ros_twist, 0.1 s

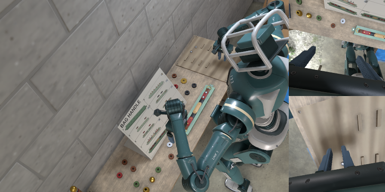R 328 -324 55, 0 1 -100, 100 1 0, 25. L 250 344 293, 0 0 -100, 0 -100 0, 110. Base. Camera -143 828 1493, 44 -39 -81, -83 -53 -19

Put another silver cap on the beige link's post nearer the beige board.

right_twist: {linear: {x: 0.013, y: -0.215, z: -0.009}, angular: {x: 0.00, y: 0.00, z: 0.00}}
right_gripper: {position: 0.025}
left_twist: {linear: {x: 0.000, y: 0.000, z: 0.000}, angular: {x: 0.00, y: 0.00, z: 0.00}}
left_gripper: {position: 0.110}
cmd_vel: {linear: {x: 0.000, y: 0.000}, angular: {z: 0.00}}
